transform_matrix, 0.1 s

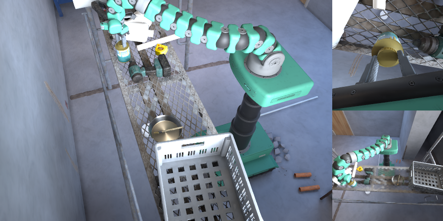R 666 -368 114, 1 -1 -100, -42 91 -1, 42. Camera 786 790 1055, -17 -56 -81, -95 32 -2
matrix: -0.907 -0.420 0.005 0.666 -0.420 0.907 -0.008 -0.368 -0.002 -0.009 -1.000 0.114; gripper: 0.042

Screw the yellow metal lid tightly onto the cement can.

matrix: -0.996 -0.084 -0.001 0.666 -0.084 0.996 -0.001 -0.369 0.001 -0.001 -1.000 0.103; gripper: 0.032
